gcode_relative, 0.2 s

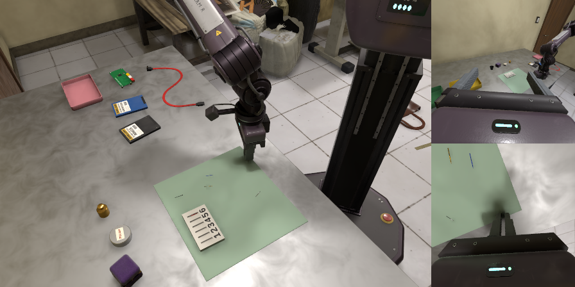R 269 -285 14, -1 -1 -100, -84 -54 1, 7. L 483 98 323, 25 -95 -18, -96 -26 2, 110. Camera 815 -111 624, -64 -31 -71, -39 92 -5

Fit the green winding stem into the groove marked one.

T1 G91 G1 X-4.5 Y-3.9 Z0.1 A0.1 B0.0 C8.5 S8.5
